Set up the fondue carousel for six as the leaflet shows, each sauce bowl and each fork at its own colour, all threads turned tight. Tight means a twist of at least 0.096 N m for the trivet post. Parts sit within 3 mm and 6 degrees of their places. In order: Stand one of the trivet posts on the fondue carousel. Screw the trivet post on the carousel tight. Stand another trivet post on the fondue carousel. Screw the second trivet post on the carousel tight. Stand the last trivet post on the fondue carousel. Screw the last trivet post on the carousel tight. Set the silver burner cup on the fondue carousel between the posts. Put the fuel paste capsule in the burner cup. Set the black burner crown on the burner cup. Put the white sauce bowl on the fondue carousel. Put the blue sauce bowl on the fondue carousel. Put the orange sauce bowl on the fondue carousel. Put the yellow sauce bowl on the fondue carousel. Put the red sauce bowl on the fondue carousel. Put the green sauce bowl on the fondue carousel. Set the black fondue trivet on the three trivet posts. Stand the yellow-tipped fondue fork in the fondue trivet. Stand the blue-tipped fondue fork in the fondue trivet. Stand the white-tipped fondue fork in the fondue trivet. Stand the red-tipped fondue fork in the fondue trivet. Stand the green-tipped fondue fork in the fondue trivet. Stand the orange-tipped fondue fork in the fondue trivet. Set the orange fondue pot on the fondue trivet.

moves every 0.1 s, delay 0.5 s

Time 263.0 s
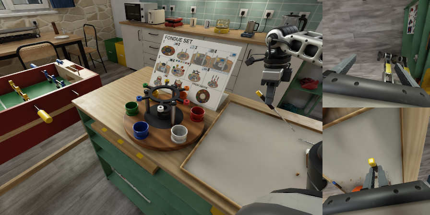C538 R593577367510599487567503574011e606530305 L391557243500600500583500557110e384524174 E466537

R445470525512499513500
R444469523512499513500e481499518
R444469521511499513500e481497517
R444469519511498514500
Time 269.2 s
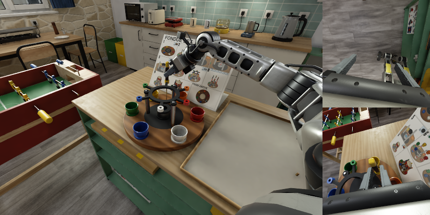C538 R508569401444571543561500579021e585545324 L391558243500600500582500557110e384524174 E466537

R512510439480483480500
R513513435480484480500
R515513433481485480500e501496500
R516513434484486479500
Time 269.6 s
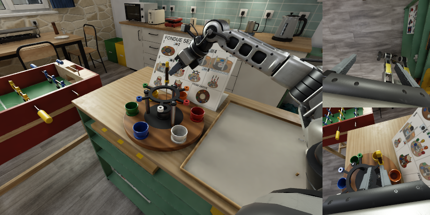C538 R513563389449580531555502584021e588540323 L391558243500600500582500557110e384524174 E466537

R517512436490489476500
R517512439495492473500
R515511446498494474500e490497507
R513509453499495477500e490484508
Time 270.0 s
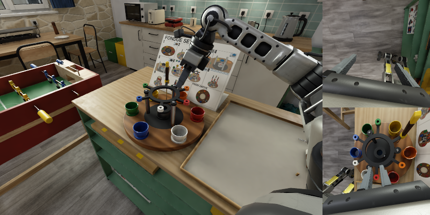C538 R518567362471596496536515592021e588539323 L391558243500600500582500557110e384524174 E466537

R512510455499495477500e487477509 Le500501500
R514517452499494474500e477479513 Le500500500
R515523452499494472500e465484517
R514526456499494475500e461490518
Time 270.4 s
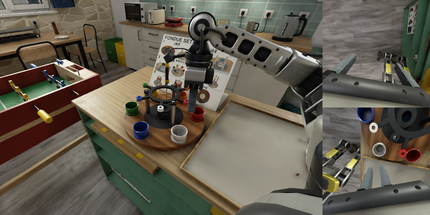C538 R525572336508598483528514595021e586538324 L391557243500600500583500557110e384524174 E466537

R511526464499495479500e456494516
R508521474499497485500e461494511
R505514484499498490500e473495507
R502506493
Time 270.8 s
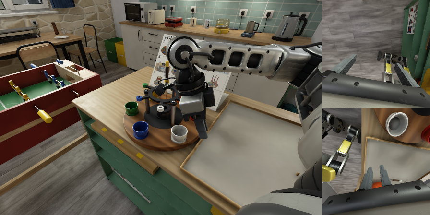C538 R531578316544589484524505597021e577529330 L391557243500600500582500557110e384524174 E466537

R500502498500500499500
hold
hold
B500500498
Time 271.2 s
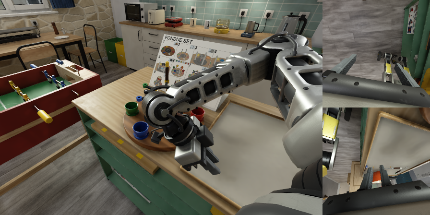C538 R535587302568572487518500598021e561527335 L391557242500600500582500557110e384524174 E466537

B500500490
B500500475
B500500460
R501501500 L501500501 B500500447
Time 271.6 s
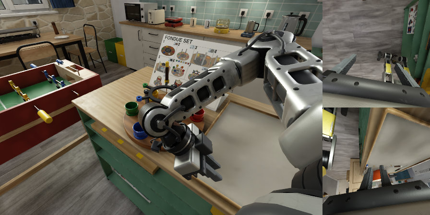C538 R536589301570571488518500598021e560527335 L391557243500600500583500557110e384524174 E466537

B500500437
R501500500 L500500501 B500500431
L500500501 B500500429
B500500430
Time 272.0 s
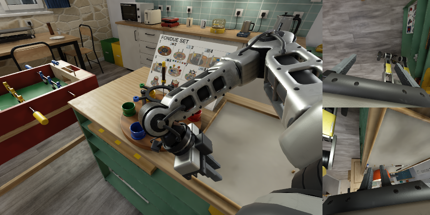C538 R536589301570571487518500598021e560527335 L391557243500600500583500557110e384524174 E466537

B500500434
B500500443
B500500454
B500500468
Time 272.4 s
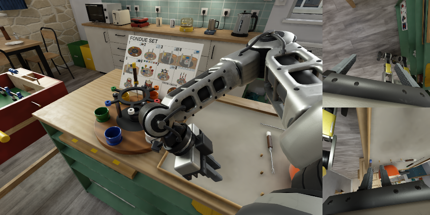C538 R536589301570571487518500598021e560527335 L391557243500600500583500556110e384524174 E466537

L500500499 B500500484
R499500500 L499500498
hold
hold
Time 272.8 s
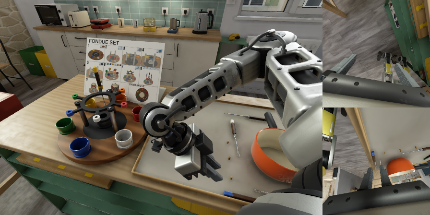C538 R536589301569571487518500598021e562527334 L391557243500600500582500557110e383524176 E466537

hold
R500501500
R500506500
R500512500e495500501
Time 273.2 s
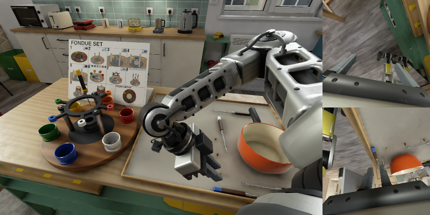C538 R536589301570571487518500598021e560527335 L391558242500600500583500556110e384524174 E466537

R501518500e491500501
R502520500e493503501
R505517499
R506511499
